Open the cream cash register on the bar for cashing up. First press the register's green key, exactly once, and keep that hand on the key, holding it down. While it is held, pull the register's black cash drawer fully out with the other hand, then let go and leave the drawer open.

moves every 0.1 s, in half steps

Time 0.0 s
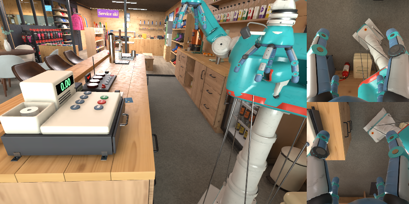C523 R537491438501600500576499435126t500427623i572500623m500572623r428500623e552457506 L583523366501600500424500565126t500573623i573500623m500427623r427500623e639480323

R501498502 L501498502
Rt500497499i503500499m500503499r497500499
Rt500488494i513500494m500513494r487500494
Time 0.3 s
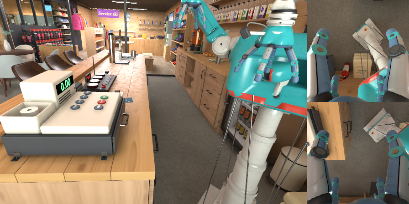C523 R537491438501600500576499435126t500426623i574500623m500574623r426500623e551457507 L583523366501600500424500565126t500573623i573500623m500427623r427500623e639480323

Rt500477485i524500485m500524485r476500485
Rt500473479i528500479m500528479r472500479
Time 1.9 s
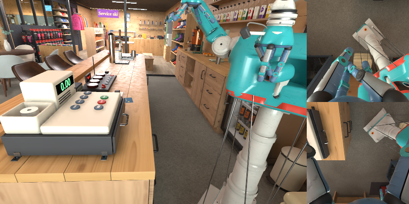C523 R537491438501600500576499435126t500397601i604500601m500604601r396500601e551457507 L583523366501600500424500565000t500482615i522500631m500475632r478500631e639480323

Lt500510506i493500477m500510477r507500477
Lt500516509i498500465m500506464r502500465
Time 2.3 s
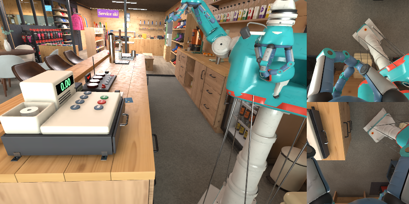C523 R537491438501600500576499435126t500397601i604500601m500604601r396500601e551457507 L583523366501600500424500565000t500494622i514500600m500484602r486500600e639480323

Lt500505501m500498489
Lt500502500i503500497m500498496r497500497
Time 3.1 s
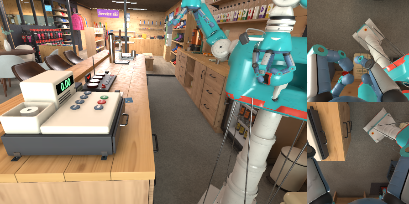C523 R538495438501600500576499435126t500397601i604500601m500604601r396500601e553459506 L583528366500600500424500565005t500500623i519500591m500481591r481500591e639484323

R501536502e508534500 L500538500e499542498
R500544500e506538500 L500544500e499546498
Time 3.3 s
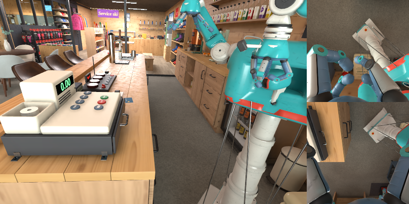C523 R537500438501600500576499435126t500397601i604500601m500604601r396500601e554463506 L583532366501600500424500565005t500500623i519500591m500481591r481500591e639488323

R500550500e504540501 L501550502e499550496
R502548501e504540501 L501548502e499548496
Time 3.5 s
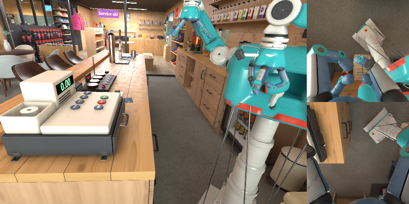C523 R537506438501600500576499435126t500397601i604500601m500604601r396500601e555467506 L583538366501600500424500565005t500500623i519500591m500481591r481500591e639494323

R502540501e506538500 L502540501e499542498
R501538502e506538498 L502536501e499540498
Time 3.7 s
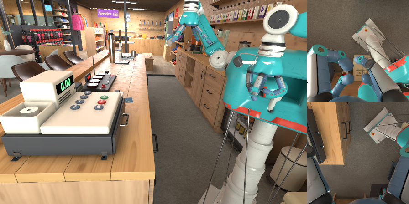C523 R537510438501600500576499435126t500397601i604500601m500604601r396500601e555471507 L583542366501600500424500565005t500500623i519500591m500481591r481500591e639499322

R501538502e504538499 L500536500e499542498
R501538502e502538499 L500540500e498542499
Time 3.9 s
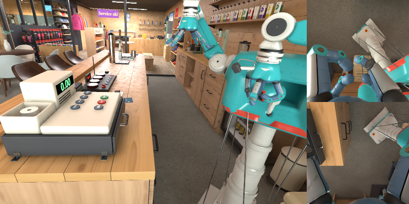C523 R537515438501600500576499435126t500397601i604500601m500604601r396500601e556475506 L583547366500600500424500565005t500500623i519500591m500481591r481500591e638503322

R500536500e502538499 L501538502e498542499
R502538499e502538499 L502538501e499542498
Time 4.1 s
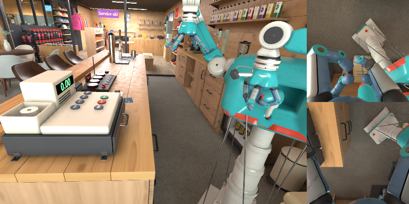C523 R537519438501600500576499435126t500397601i604500601m500604601r396500601e556480506 L583552366501600500424500565005t500500623i519500591m500481591r481500591e638508322

R502538501e502538499 L502538499e499542498
R501536502e502538499 L500536500e498540499
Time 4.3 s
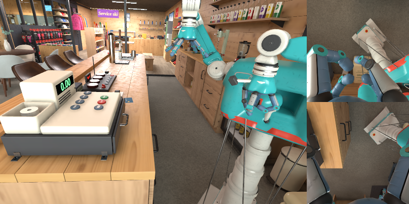C523 R537524438501600500576499435126t500397601i604500601m500604601r396500601e556484506 L583556366501600500424500565005t500500623i519500591m500481591r481500591e638512322

R500536500e501538498 L501536502e498540499
R500536500e501538498 L501536502e498540499
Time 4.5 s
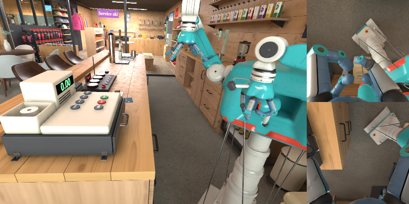C523 R537528438501600500576499435126t500397601i604500601m500604601r396500601e557488506 L583561366501600500424500565005t500500623i519500591m500481591r481500591e638517322

R501536502e501538498 L500536500e497540497
R502536501e502538499 L500534500e497540497
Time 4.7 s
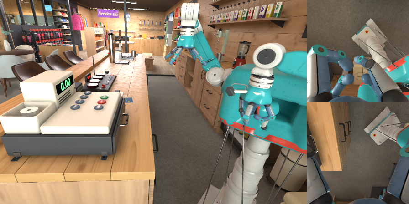C523 R537532438501600500576499435126t500397601i604500601m500604601r396500601e557492506 L582565366501600500424500565005t500500623i519500591m500481591r481500591e638521321

R502534501e501538498 L502534501e497540497
R500538500e501540498 L502538501e497542497
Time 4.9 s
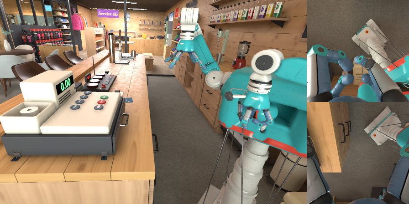C523 R537537438501600500576499435126t500397601i604500601m500604601r396500601e557496506 L583569366501600500424500565005t500500623i519500591m500481591r481500591e637526321

R500540500e499542498 L500542500e497544497
R501542502e499542498 L500542500e496544495
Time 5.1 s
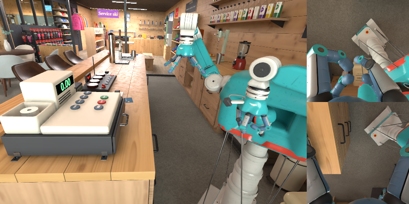C523 R537541438501600500576499435126t500397601i604500601m500604601r396500601e557501506 L583574366501600500424500565005t500500623i519500591m500481591r481500591e637530321

R501536502e501540498 L500536500e497542497
R502534501e501540498 L501534502e497540497
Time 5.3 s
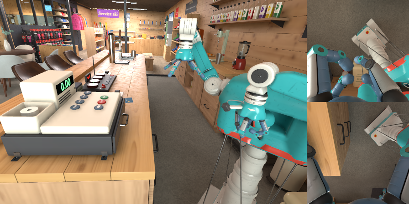C523 R537546438501600500576499435126t500397601i604500601m500604601r396500601e557505506 L582578366501600500424500565005t500500623i519500591m500481591r481500591e637535320

R502538501e499542498 L502538501e496544495
R500538500e499540498 L500538500e496542495
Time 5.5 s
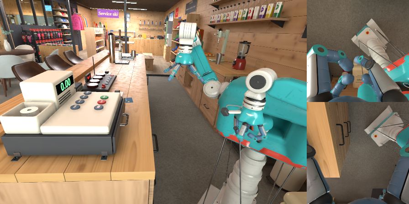C523 R537550438501600500576499435126t500397601i604500601m500604601r396500601e557510506 L583583366501600500424500565005t500500623i519500591m500481591r481500591e636540320

R500536500e501540498 L500536500e496542495
R502538501e501542498 L502538501e495542495
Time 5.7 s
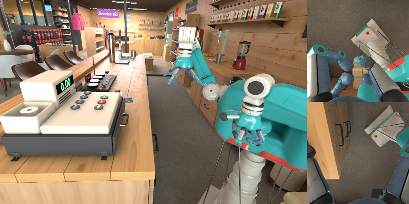C523 R537553437501600500576499435126t500397601i604500601m500604601r396500601e557514506 L582586366501600500424500565005t500500623i519500591m500481591r481500591e636544319

R502540501e502542499 L502538501e495544495
R501538502e502540499 L501538502e495544495
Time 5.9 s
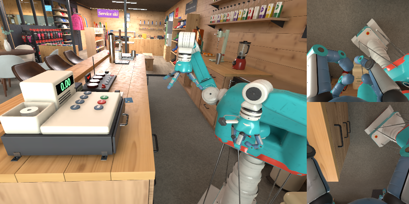C523 R537559438501600500576499435126t500397601i604500601m500604601r396500601e558519506 L583591366501600500424500565005t500500623i519500591m500481591r481500591e635549319

R501532502e504538499 L501532502e495540495
R502526501e505538496 L501526502e495536497
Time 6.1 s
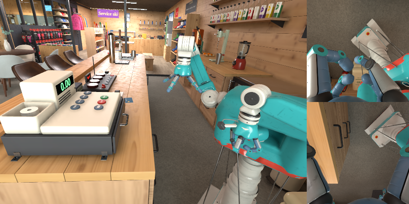C523 R537562438501600500576499435126t500397601i604500601m500604601r396500601e558523506 L583594366500600500424500565005t500500623i519500591m500481591r481500591e635553318

R502518501e505530496 L502518499e497528497
R502510501e506516498 L502510499e498518499
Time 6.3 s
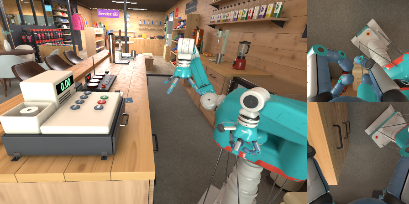C523 R537565438501600500576499435126t500397601i604500601m500604601r396500601e559527505 L583597366501600500424500565005t500500623i519500591m500481591r481500591e634557318

Re506504500
hold
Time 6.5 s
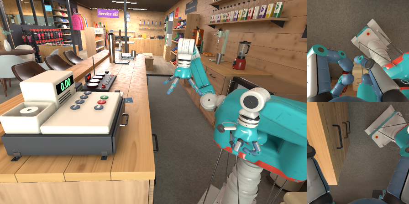C523 R538565438500600500576499435126t500397601i604500601m500604601r396500601e559528505 L583597366500600500424500565005t500500623i519500591m500481591r481500591e634557318

R501500502
L501500502
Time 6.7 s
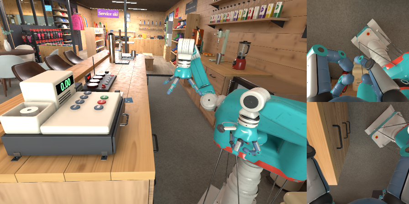C523 R538565438501600500576499435126t500397601i604500601m500604601r396500601e560528505 L583597366500600500424500565005t500500623i519500591m500481591r481500591e634557318

hold
R496498501498502501500
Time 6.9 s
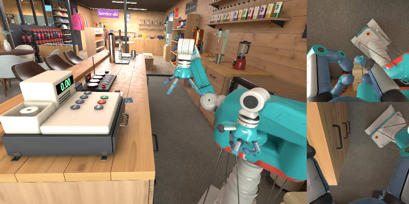C523 R538565438500600500576499435126t500397601i604500601m500604601r396500601e559528505 L583597366501600500424500565005t500500623i519500591m500481591r481500591e634557318

R481494497493508504500e483512505
R461492494488514508500e465522510
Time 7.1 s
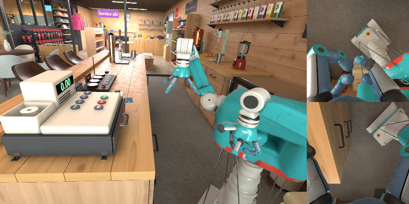C523 R536565437499600497574499433126t500397601i604500601m500604601r396500601e558529506 L583597366500600500424500565005t500500623i519500591m500481591r481500591e634557318

R443490491482520511500e453532511
R432488488479524514500e457534510
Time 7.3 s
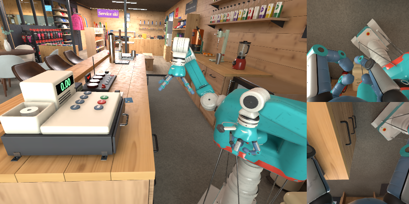C523 R528563436494599489567496426126t500397601i604500601m500604601r396500601e553532507 L583597366501600500424500565005t500500623i519500591m500481591r481500591e634557318

R428488487477526515500e458536507
R426488488477526515500e468528505
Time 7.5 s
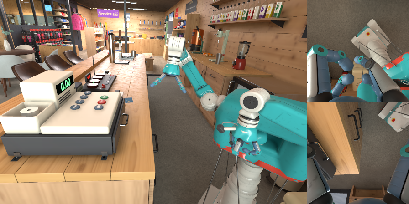C523 R521562435489598483562494422126t500397601i604500601m500604601r396500601e549536508 L583597366501600500424500565005t500500623i519500591m500481591r481500591e634557318

R426488488478526517500e480516503
R423488486478526517500
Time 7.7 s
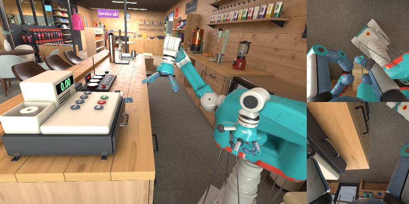C523 R513561433481595477554490416126t500397601i604500601m500604601r396500601e546538508 L583597366501600500424500565005t500500623i519500591m500481591r481500591e634557318

R423490486477526515500
R420492487477526515500
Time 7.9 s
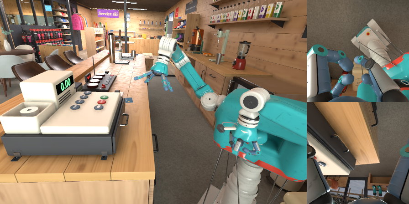C523 R502560431472591470544484412126t500397601i604500601m500604601r396500601e545538508 L583597366501600500424500565005t500500623i519500591m500481591r481500591e634557318

R418492488478526517500
R415492486478526517500
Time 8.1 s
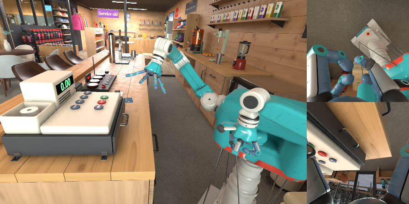C523 R492559429463586465536479409126t500397601i604500600m500604601r396500601e544539508 L583597366501600500424500565005t500500623i519500591m500481591r481500591e634557318

R413494485477526515500
R406496485477526515500e485500483
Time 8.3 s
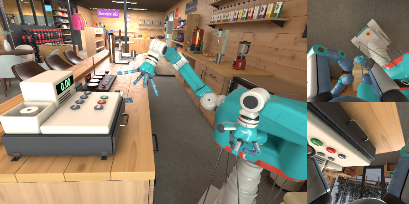C523 R481559427455581462528473408126t500397601i604500600m500604601r396500601e542539506 L583597366501600500424500565005t500500623i519500591m500481591r481500591e634557318

R401500486477526515500e481500478
R403502486479524514500e476502474
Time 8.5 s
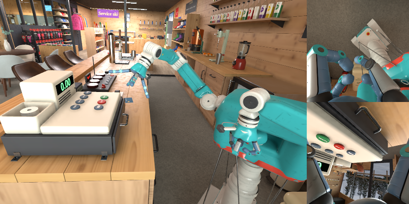C523 R470559426448575461521466408126t500397601i604500600m500604601r396500601e540539504 L583597366501600500424500565005t500500623i519500591m500481591r481500591e634557318

R409506488485518513500
R425508492490512509500
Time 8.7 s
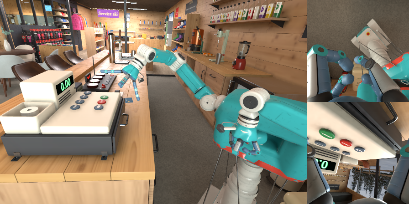C523 R463560424443572460517463409126t500397601i604500600m500604601r396500601e537540500 L583597366501600500424500565005t500500623i519500591m500481591r481500591e634557318

R446508494
R464506498497502503500
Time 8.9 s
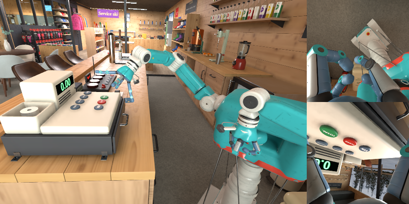C523 R455561424441570460515462409126t500397601i604500600m500604601r396500601e535539497 L583597366501600500424500565005t500500623i519500591m500481591r481500591e634557318

R481502499
hold
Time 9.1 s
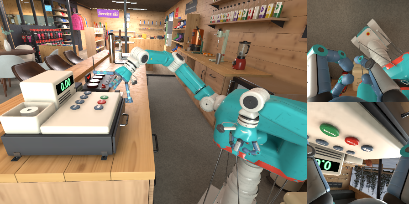C523 R454562423441570460515461409126t500397601i604500600m500604601r396500601e534539496 L583597366501600500424500565005t500500623i519500591m500481591r481500591e634557318

hold
R502498501
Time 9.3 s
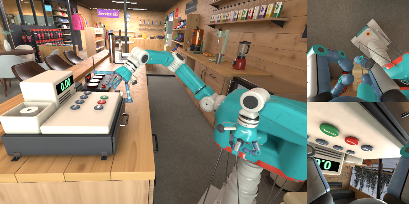C523 R454562423440570460516461409126t500397601i604500600m500604601r396500601e534539496 L583597366501600500424500565005t500500623i519500591m500481591r481500591e634557318

R498500499
R483502482
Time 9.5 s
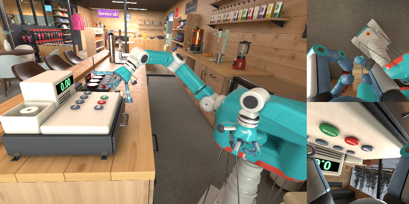C523 R453562423440570460516461409126t500397601i604500600m500604601r396500601e534539496 L583597366501600500424500565005t500500623i519500591m500481591r481500591e634557318

R467504464
R453506459
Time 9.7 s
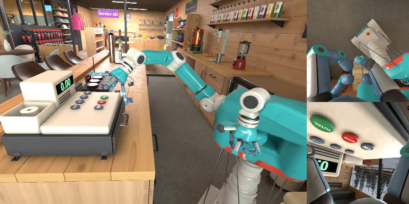C523 R450563419441570460515461409126t500397601i604500600m500604601r396500601e533537490 L583597366501600500424500565005t500500623i519500591m500481591r481500591e634557318

R449506467
R463514479
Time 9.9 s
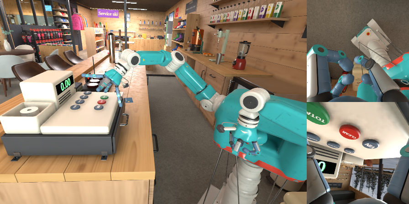C523 R443564414441570460515461409126t500397601i604500600m500604601r396500601e531536482 L583597366501600500424500565005t500500623i519500591m500481591r481500591e634557318

R480520489
R493522498
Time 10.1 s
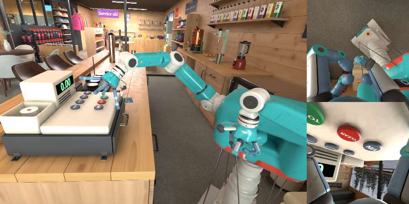C523 R441567413441570460516461409126t500397601i604500600m500604601r396500601e530537480 L583597366501600500424500565005t500500623i519500591m500481591r481500591e634557318

R500522500
R502522501
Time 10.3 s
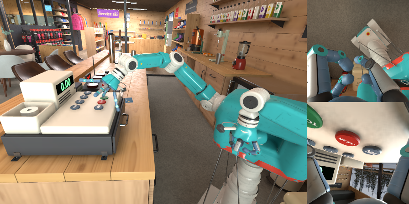C523 R441569413440569460516461409126t500396601i604500600m500604601r396500601e530537480 L583597366501600500424500565005t500500623i519500591m500481591r481500591e634557318

R502520501t500498498
R501520504
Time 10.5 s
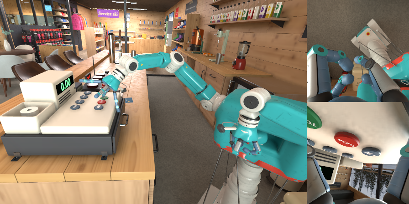C523 R441570413440569460517463409126t500396600i604500600m500604601r396500601e530537480 L583597366500600500424500565005t500500623i519500591m500481591r481500591e634557318

Rt500498497
hold
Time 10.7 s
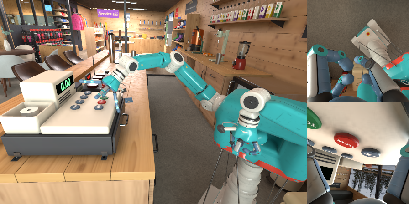C523 R442570413440570461518464408126t500395599i604500600m500604601r396500600e530537480 L583597366500600500424500565005t500500623i519500591m500481591r481500591e634557318

hold
hold
R500518506499502502500
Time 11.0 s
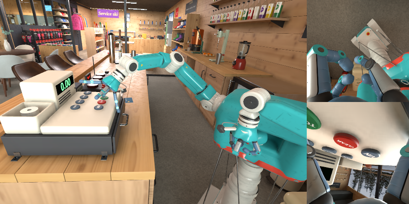C523 R442570413440570461518464408126t500395599i604500600m500604600r396500600e530537479 L583597366501600500424500565005t500500623i519500591m500481591r481500591e634557318

R502526506503500512500
R504526507502498514500
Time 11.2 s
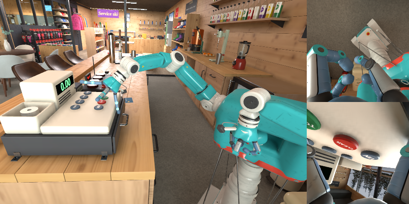C523 R442572412436568463520469407126t500395599i604500600m500604600r396500600e531536480 L583597366500600500424500565005t500500623i519500591m500481591r481500591e634557318

R504524507498496509500
R511526503502490499500
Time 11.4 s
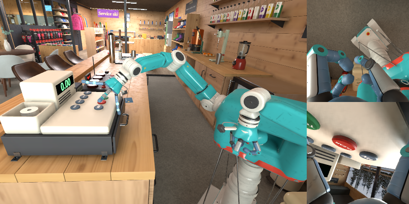C523 R443572412435566462523470408126t500395599i605500599m500604600r396500600e531535481 L583597366500600500424500565005t500500623i519500591m500481591r481500591e634557318

R520530498507482496500
R526532495509478495500i502500497
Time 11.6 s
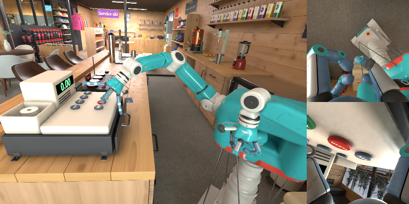C523 R446572411439569460528471409126t500395599i604500601m500604600r396500600e531536482 L583597366500600500424500565005t500500623i519500591m500481591r481500591e634557318

R526532495509478495500
R515528500506486498500i503500496
